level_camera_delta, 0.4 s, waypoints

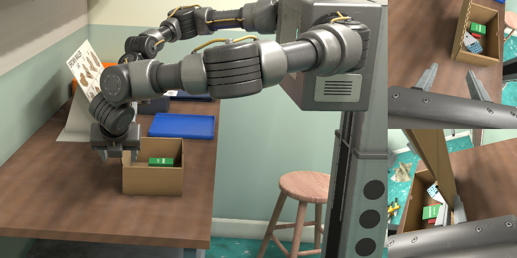R -165 511 1584, 4 57 -82, -100 3 -3, 8. L -161 508 1296, -1 74 67, 100 -1 3, 60. Base. Camera 653, 1 32 95, 100 -4 0

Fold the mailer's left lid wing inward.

R500500501500501501501 L455504530512500499500 B500500500
